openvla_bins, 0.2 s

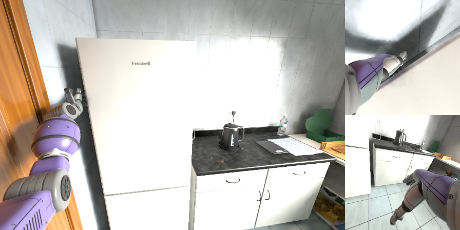R 302 604 339, -22 80 56, 52 -39 76, 96, tips 15 -12 123, 21 106 124, 4 106 125, -13 107 122. L -404 -83 720, 47 -26 84, 88 14 -45, 0, tips 64 -96 80, 23 -81 105, 4 -84 111, -13 -78 106. Base. Head 20 17. Camera 1481, 0 -96 -29

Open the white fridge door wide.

128 129 128 128 128 128 255 128 128 128 128 128 128 128 128 128 128 128 128 127 127 133 128 128 128 0 128 128 128 128 128 128 128 128 128 128 128 128 128 128 128 128 128
